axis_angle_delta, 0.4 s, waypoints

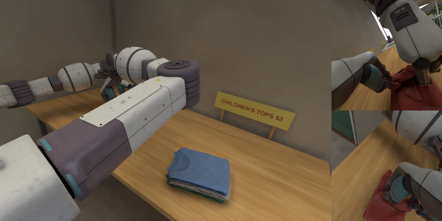R 747 135 895, -6 -40 -92, 18 90 -40, 0, tips 18 46 153, 26 64 154, 6 66 154. L 870 120 893, -7 -40 -91, -10 91 -39, 0, tips 21 -46 153, 33 -64 156, 6 -65 154. Base. Camera 126 -459 1321, 81 38 -44, 47 -88 9

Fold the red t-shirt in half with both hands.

right position: 0.2 2.5 -2.7; rotation: -1.00 0.03 -0.01 1.9; thumb: 0.7 3.0 -1.2; index: 0.3 -1.7 -0.8; middle: 0.0 -0.8 -0.4
left position: 0.2 2.5 -2.6; rotation: -0.94 0.33 -0.02 1.8; thumb: 0.3 -2.9 -1.2; index: -0.5 2.2 -1.0; middle: 0.0 0.9 -0.4
base: 0.0 0.0 0.0
